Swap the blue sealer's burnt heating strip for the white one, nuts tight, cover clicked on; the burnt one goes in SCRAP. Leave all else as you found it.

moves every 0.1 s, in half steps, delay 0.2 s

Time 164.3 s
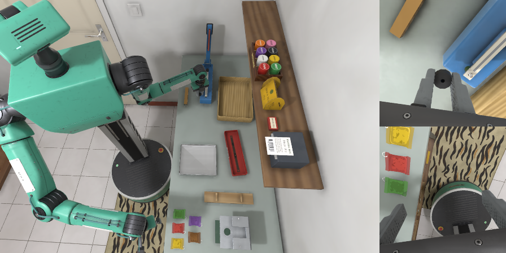C562 R440763254499600500406499465110e348714270 L508782462500600499582501557023e425743423

L519504512502428501500
L511502506503458500500
L503502500
hold
hold
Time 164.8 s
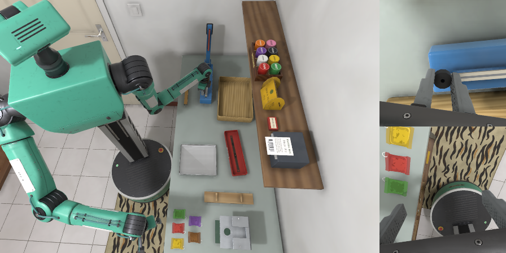C562 R440763254499600500406499465110e348714270 L514782465500600500533500595023e435747415

L510504497500500500500
L518506496
L521508496
L514508495
L508508496
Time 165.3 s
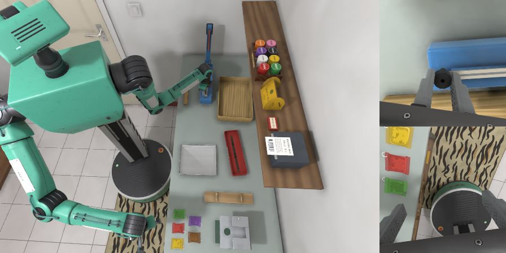C562 R440763254499600500406499465110e348714270 L516783465500600500533500595023e438747415

L502508497
L500508497
L500508497
L498512496
L498514496
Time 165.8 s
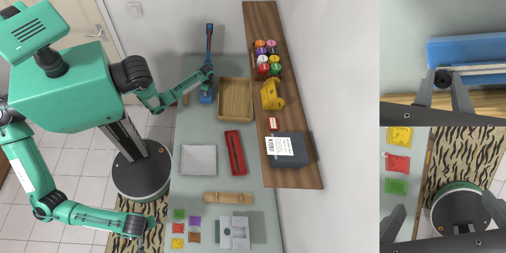C562 R440763254499600500406499465110e348714270 L518785465500600500533500594023e439747415

hold
hold
hold
L498506499498544499500
L498506499498590499500
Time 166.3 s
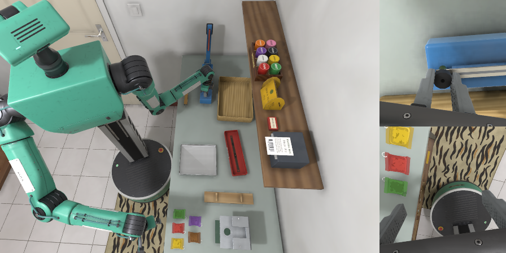C562 R440763254499600500406499465110e348714270 L518787465500600500533500594023e439747415

L498506499500610500500
L497506498500610500500
L497506498501610498500e475460582
L497506498501612498500
L497504498500612500500
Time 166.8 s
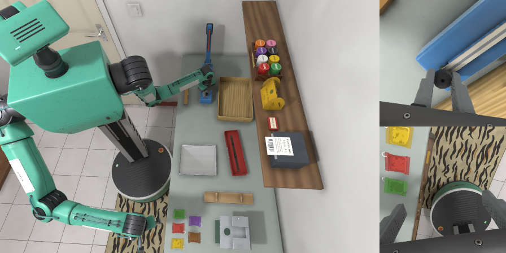C562 R440763254499600500406499465110e349714270 L518787465500600500591500542023e430740432

L497504498500612500500
L497504498501612498500
L497504498501612498500
L497504498501612498500
L497504498500610500500
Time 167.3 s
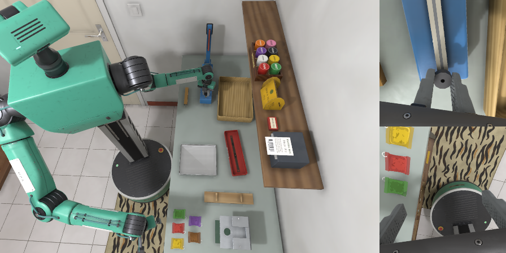C562 R440763254499600500406499465110e349714270 L518787465500600500584500445023e425728450

L497504498500610500500
L496504499501612498500
L496504499501612498500e516454542
L496504499500612500500e513476523
L496504499500612500500e512496504
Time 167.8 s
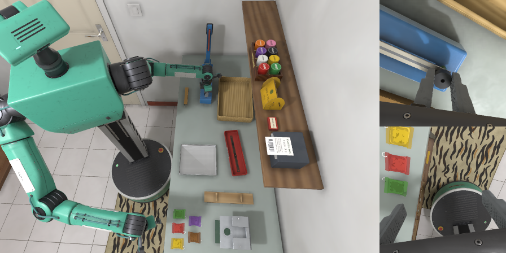C562 R440763254499600500406499465110e349714270 L518787465500600500499500400023e426714463

L497504498501610498500e510504497
L497504498501610498500e511494506
L497504498501612498500e512496507
L497504498501612498500e510500503
L497504498501612498500e510502500
